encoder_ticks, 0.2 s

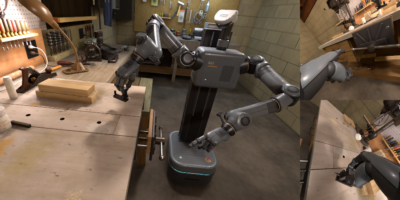R joints 24 135 -35 121 85 -56 65, 464 -548 995, -12 -13 -98, 76 -66 0, 8, tips 15 35 123, 25 62 125, 6 57 123, -13 41 58. L joints 69 33 -84 92 47 -22 49, 575 -162 779, -1 -36 -93, -63 73 -28, 16, tips 22 -59 112, 33 -143 96, 6 -40 65, -13 -38 60. Torso joints 527. Camera 1155 -418 1322, -88 -1 -47, -5 100 8
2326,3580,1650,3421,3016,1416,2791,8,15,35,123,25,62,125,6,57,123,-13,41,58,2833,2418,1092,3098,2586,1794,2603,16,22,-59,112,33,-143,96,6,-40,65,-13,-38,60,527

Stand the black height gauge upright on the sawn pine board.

2415,3584,1623,3375,3084,1387,2656,0,22,65,109,23,41,116,6,48,118,-13,41,58,2832,2418,1093,3098,2585,1793,2604,16,22,-59,113,34,-144,96,6,-40,65,-13,-37,60,527
